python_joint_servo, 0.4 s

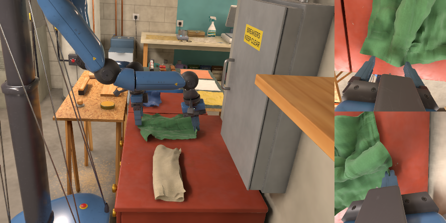R joints -7 27 63 3 -76 -82, 648 -132 953, 24 9 -97, 97 -3 24, 2. L joints -41 6 94 -4 -95 38, 400 -44 947, 11 0 -99, -5 -100 0, 82. Torso joints 844. Base. Camera 418 -1292 1530, 8 91 -40, 100 -6 6
right.servo_j([-0.125, 0.478, 1.104, 0.056, -1.325, -1.436])
right.gripper.move(0.002)
left.servo_j([-0.721, 0.103, 1.643, -0.070, -1.663, 0.658])
left.gripper.move(0.082)
torso.move(0.844)
base.move(0.000, 0.000, 0.000)

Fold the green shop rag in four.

right.servo_j([-0.124, 0.479, 1.100, 0.057, -1.324, -1.435])
right.gripper.move(0.000)
left.servo_j([-0.690, 0.129, 1.725, -0.083, -1.763, 0.434])
left.gripper.move(0.080)
